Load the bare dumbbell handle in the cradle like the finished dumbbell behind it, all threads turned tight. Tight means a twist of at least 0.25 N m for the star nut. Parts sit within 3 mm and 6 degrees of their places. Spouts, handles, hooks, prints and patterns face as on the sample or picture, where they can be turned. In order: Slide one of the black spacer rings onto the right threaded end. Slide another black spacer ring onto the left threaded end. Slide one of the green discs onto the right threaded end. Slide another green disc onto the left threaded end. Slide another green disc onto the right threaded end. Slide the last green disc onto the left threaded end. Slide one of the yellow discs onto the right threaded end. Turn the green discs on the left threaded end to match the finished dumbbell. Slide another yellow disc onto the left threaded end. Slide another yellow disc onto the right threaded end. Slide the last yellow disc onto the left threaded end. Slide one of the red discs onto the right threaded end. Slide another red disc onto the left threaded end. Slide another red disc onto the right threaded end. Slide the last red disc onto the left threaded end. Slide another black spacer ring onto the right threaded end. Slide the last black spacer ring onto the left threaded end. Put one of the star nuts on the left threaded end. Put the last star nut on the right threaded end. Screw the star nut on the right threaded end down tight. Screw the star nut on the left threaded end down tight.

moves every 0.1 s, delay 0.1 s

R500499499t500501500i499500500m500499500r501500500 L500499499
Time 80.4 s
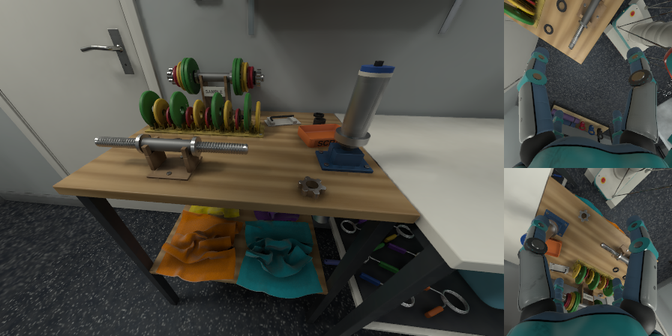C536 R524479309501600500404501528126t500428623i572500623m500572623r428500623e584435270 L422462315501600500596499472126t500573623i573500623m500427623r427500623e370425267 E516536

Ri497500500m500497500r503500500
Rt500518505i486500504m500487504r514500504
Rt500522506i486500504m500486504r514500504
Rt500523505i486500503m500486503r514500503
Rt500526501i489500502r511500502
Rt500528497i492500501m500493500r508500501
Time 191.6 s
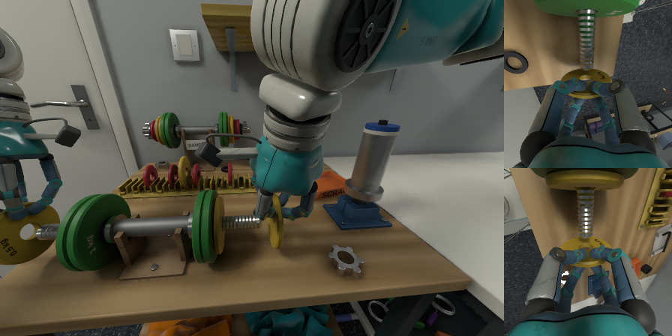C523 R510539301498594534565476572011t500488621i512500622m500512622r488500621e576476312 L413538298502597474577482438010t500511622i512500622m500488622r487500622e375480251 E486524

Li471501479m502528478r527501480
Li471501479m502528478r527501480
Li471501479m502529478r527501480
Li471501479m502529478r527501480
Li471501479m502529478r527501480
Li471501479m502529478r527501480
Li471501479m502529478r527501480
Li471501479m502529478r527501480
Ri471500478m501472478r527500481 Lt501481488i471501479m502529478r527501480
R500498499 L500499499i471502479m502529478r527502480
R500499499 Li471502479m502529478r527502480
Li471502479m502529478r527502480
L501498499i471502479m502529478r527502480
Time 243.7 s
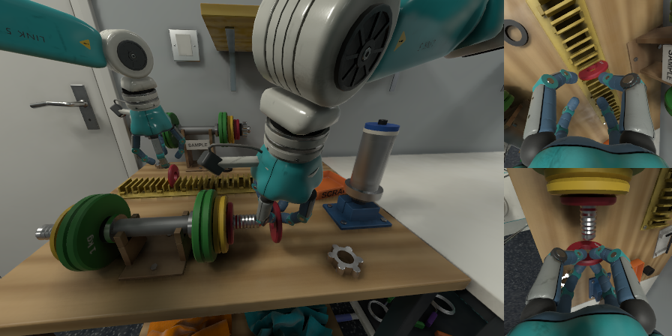C523 R510541302498594534565476572010t500489622i512500622m500512622r488500622e575474312 L444536349498597526443478579045t500529623i529500623m500471623r471500623e408475274 E486524

L500506506501479495500
L500502503501490497500
hold
hold
hold
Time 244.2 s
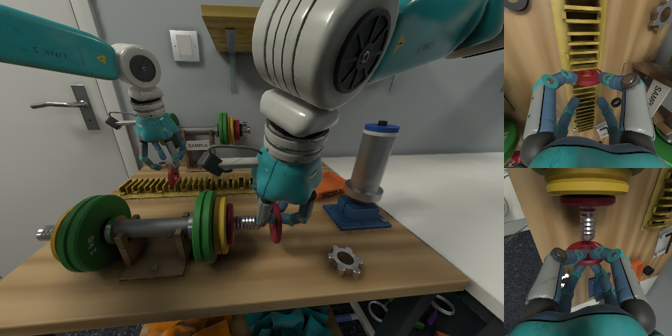C523 R510541302498594534565476572010t500489622i512500622m500512622r488500622e575474312 L444539351498597526424482562045t500529623i529500623m500471623r471500623e410477275 E486524

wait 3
L501499499
R498498499 L500501500
R496498499 L500503501
R496498499 L500504501499500501500
R497498499 L500504500
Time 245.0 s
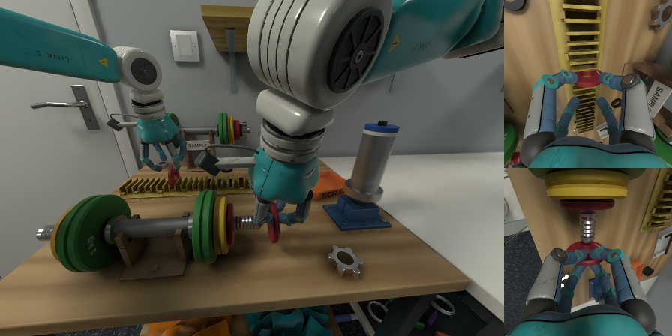C523 R509541302498594534565476572010t500489622i512500622m500512622r488500622e574474313 L444541352498597525424482562045t500529623i529500623m500471623r471500623e412478275 E486524

R497498499 L500504500
R497498500500500499500 L500504500
R497499500 L500504500
R497499499 L500504501
R498498499t500518489i472499478m500471478r528499479 L500504501
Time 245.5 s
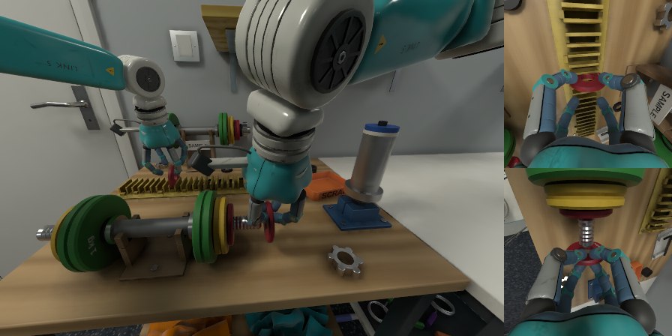C523 R507542302499594534565475572010t500489622i512500622m500512622r488500622e572474313 L444544352497597525424482562045t500529623i529500623m500471623r471500623e413480275 E486524

R497498499 L500503501
R496498499 L500503501
R495498499 L500502500
R495498499
R495498498
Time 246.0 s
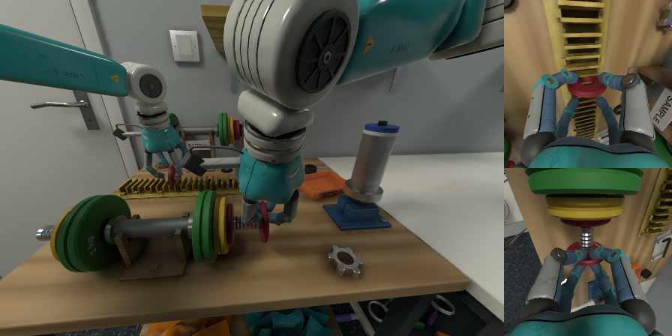C523 R504542302498594534565475572010t500489622i512500622m500512622r488500622e569475313 L444546353497597525424482562045t500529623i529500623m500471623r471500623e414481275 E486524

R495498498
R494498498
R495498499
R495498499
R495498498
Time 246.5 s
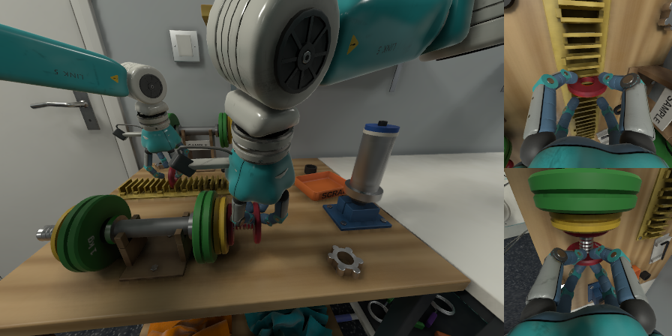C523 R501542302499594534565475572010t500489622i512500622m500512622r488500622e566475313 L444546353497597525424482562045t500529623i529500623m500471623r471500623e414481275 E486524

R495498498
R495498499
R496498499
hold
hold
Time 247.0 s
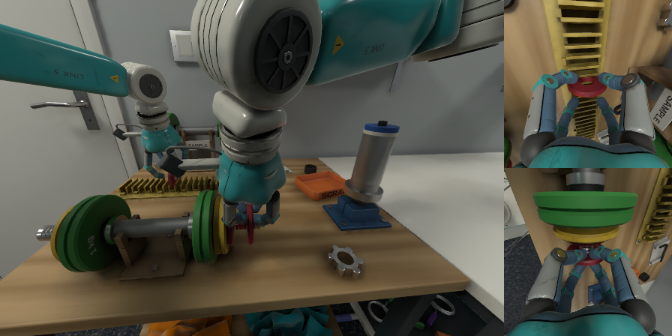C523 R499542302499594534565475572010t500489622i512500622m500512622r488500622e564475312 L444546353497597525424482562045t500529623i529500623m500471623r471500623e414481275 E486524

Rt500517489i473499480m500472479r527499480 Li499500500m500501500
R500499499t500508496i486499492m500485492r514499492 Lt500491500i490500500m500509500r509500500
R499499499t500499500i500500501m500500501r500500501 Lt500489500i488500500m500512500r512500500
R499498499t500498500i502500500m500502500r498500500 Lt500488500i487500500m500512500r512500500
Rt500497500i503500500m500503500r497500500 Lt500488500i488500500m500513500r512500500
Rt500497499i503500499m500503499r497500499 Lt500495500i494500500m500506500r505500500
R501498499t500491500i510500500m500509500r491500500 Lt500495500i494500499m500506500r506500500
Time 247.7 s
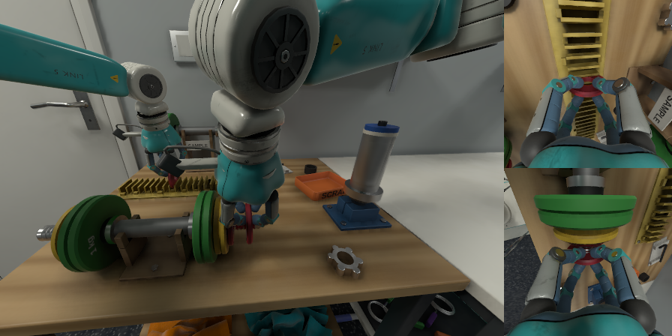C523 R499542302498594534565475572017t500485622i515500623m500515623r485500623e564475312 L444546353497597525424482562017t500515623i515500624m500484624r484500624e414481275 E486524

R501494497t500484500i517500500m500516500r484500500 Lt500496498i492500496m500507496r506500497
R502489495t500488501i513500501m500513501r487500501 Lt500487493i480500489m500519489r518500490
R503481493 Lt500481487i472500479m500528479r527500480
R503475491m500503500 Li473500480m500527481r526500482
R504477491m500501500r499500500 Li473500481
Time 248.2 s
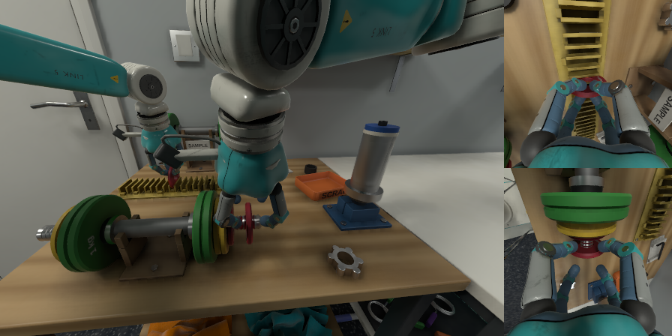C523 R500536299498594534565475572045t500471623i529500623m500529623r471500623e564471313 L444546353497597525424482562010t500511622i511500623m500488622r488500622e414481275 E486524

R503483493 Lt500482488i471500478m500529479r528500480
R502490496 Lt500481487i470500477m500530478r528500479
hold
hold
hold
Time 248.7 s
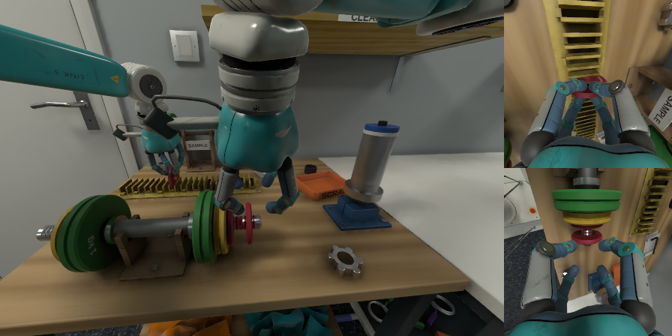C523 R501530297498594534565475572045t500471623i529500623m500529623r471500623e565468313 L444546353497597525424482562010t500511622i511500623m500488622r488500622e414481275 E486524

hold
hold
hold
L500497499
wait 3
Rt500508503i507500500m500494501r493500500
Rt500512500
Rt500519493m500494501
Rt500524486m500494501
Rt500522485m500494501
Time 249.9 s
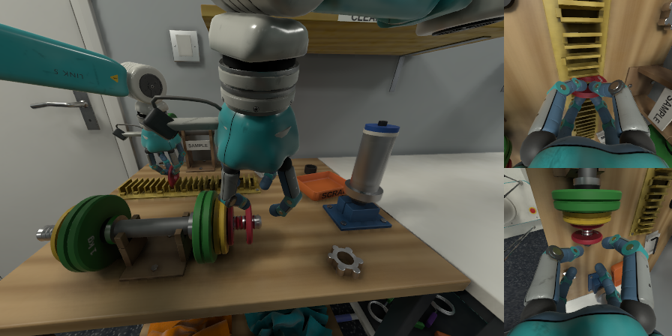C523 R501530297498594534565475572020t500490618i536500623m500523624r464500623e565468313 L444546353497597525424482562010t500511622i511500623m500488622r488500622e414481275 E486524

Rt500517488m500494501
Rt500514489m500493500
Rt500512490m500492499
Rt500512487m500492498
Rt500512483
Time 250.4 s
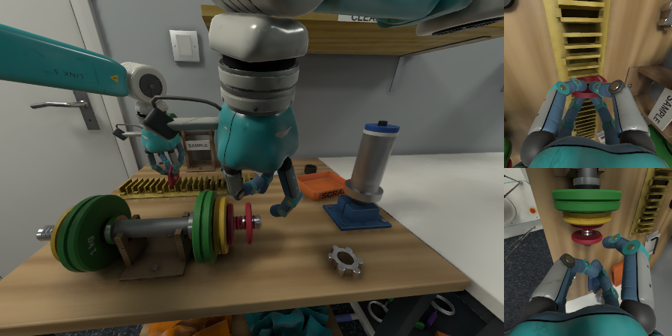C523 R501530297498594534565475572000t500514600i536500623m500514624r464500623e565468313 L444546353497597525424482562010t500511622i511500623m500488622r488500622e414481275 E486524

Rt500510486
Rt500506490
R500499500 L500497499
R499499503501499499500 L500490499
R499500507502497499500 L501482498500502500500
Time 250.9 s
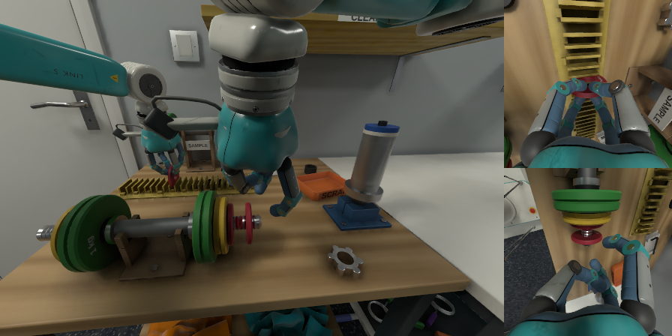C523 R500530298499594534564474572000t500522587i536500623m500513624r464500623e564468312 L444545353497597525424482562010t500511622i511500623m500488622r488500622e414480275 E486524

R497502513503494499500 L501473490500510502500
R495504521503492498500 L501468480500519505500
R493505529505489497500 L501471475500530508500
R492507535506486496500 L501478474499540511500
R491508539506485496500 L500485476497544512500
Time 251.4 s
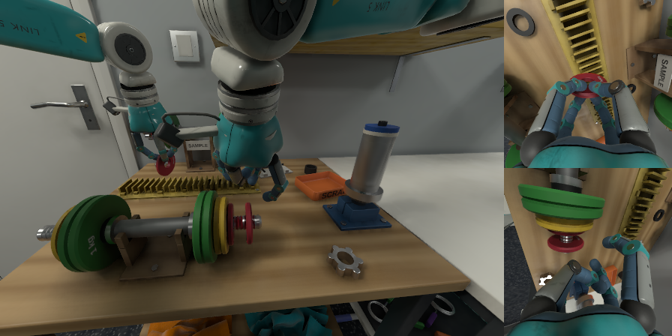C523 R497533312497591541549466580000t500523586i536500623m500513624r464500623e566468313 L444531343497597526461475589010t500511622i511500623m500488622r488500622e403471272 E486524

R491508541507484496500 L497488479497545511500
R491508541507484496500 L493491481496545510500
R491507541507484496500 L491493482495545510500
R491508541507484496500 L490495482494546509500
R491508541507484496500 L488497483494546508500
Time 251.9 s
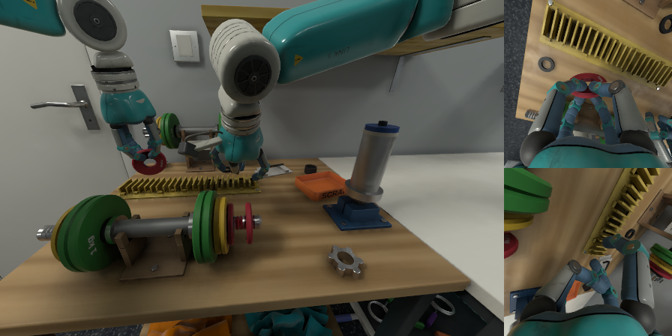C523 R493538333491587549523454586000t500523587i536500623m500513624r464500623e566469313 L441528334498598520539482590010t500511622i511500623m500488622r488500622e397467269 E486524

R490508540507484495500 L485499483493546507500
R490508541507483495500 L484500482493547506500
R491508541507483496500 L483501483493547505500
R491507541507484496500 L482502484492546504500
R491508540507485496500 L481502484491546502500
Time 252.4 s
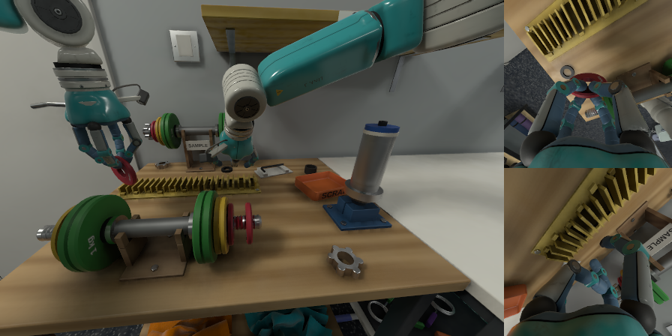C523 R486544359481581556489441580000t500523587i536500623m500513624r464500623e561473312 L431529324499600506598500520010t500511622i511500623m500488622r488500622e388467263 E486524

R491509539507485496500 L479503483491546500500
R492511533506487497500 L477504480491545499500
R493512527504490498500 L475504477490543497500
R495515520503493498500 L470506473488534496500
R496517513 L467508470487523496500
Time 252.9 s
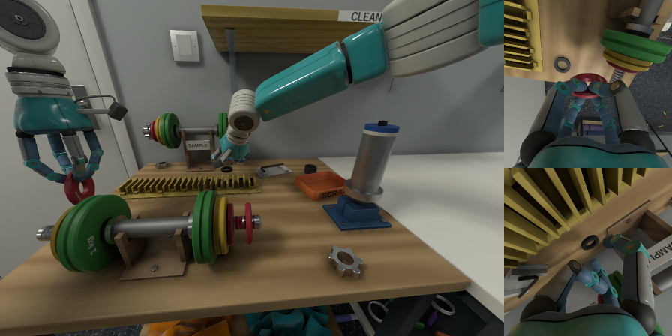C523 R482551377473577558469436570000t500523586i536500623m500513624r464500623e553481310 L418533312501599487583492445010t500511622i511500623m500488622r488500622e380469257 E486524

R498513507501499500500 L476512469488512497500
R499508503 L490515471492504499500t500482488i470499476m501530477r528499479
L500514478496501500500
L505510486
L505504493
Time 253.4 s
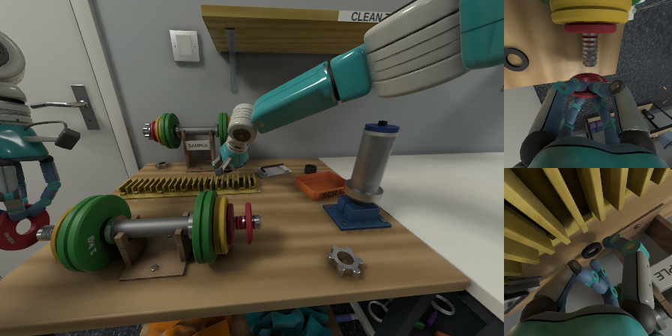C523 R481556379473576559468435569000t500523586i536500623m500513624r464500623e550485309 L412540298502597474576482437010t500511622i511500623m500488622r488500622e375473252 E486524

hold
hold
hold
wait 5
L501499499
hold
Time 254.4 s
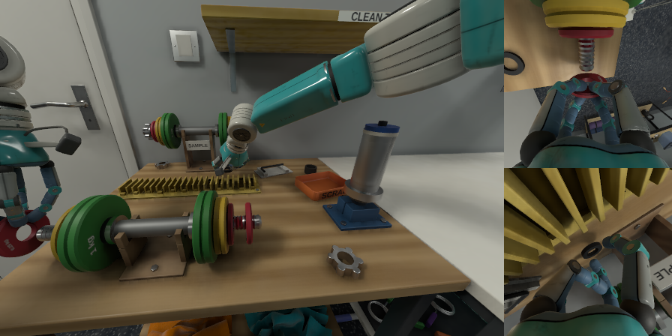C523 R481555379473576559468435569000t500523586i536500623m500513624r464500623e550485309 L413541298502597474576482438010t500511622i511500623m500488622r488500622e375473252 E486524

hold
hold
R500499499
R499500501 L502499499
R499501503 L503499500
R499501504 L504499500
